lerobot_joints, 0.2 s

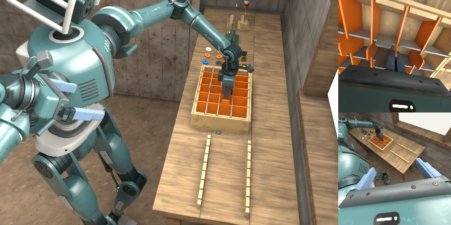R joints 58 77 7 123 -45 91 -1, 273 -244 541, 36 73 -58, 90 -43 1, 110. L joints 84 76 -108 90 -92 66 30, 414 473 81, 0 0 -100, 25 -97 0, 3. Torso joints 450. Base. Camera 694 -680 1031, -32 67 -67, 90 44 0
{"right_j1.pos": 57.9, "right_j2.pos": 77.3, "right_j3.pos": 7.4, "right_j4.pos": 123.1, "right_j5.pos": -45.4, "right_j6.pos": 91.0, "right_j7.pos": -0.9, "right_grip.pos": 100, "left_j1.pos": 84.0, "left_j2.pos": 76.1, "left_j3.pos": -107.7, "left_j4.pos": 90.5, "left_j5.pos": -91.9, "left_j6.pos": 66.3, "left_j7.pos": 29.7, "left_grip.pos": 3, "t1.pos": 450.2, "forward.pos": 0.0, "left.pos": 0.0, "turn_left.pos": 0.0}

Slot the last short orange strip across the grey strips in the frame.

{"right_j1.pos": 58.0, "right_j2.pos": 77.3, "right_j3.pos": 7.4, "right_j4.pos": 123.0, "right_j5.pos": -45.4, "right_j6.pos": 91.1, "right_j7.pos": -0.9, "right_grip.pos": 100, "left_j1.pos": 84.0, "left_j2.pos": 76.2, "left_j3.pos": -107.8, "left_j4.pos": 90.8, "left_j5.pos": -92.0, "left_j6.pos": 66.1, "left_j7.pos": 30.0, "left_grip.pos": 23, "t1.pos": 450.1, "forward.pos": -0.2, "left.pos": 0.1, "turn_left.pos": 0.0}
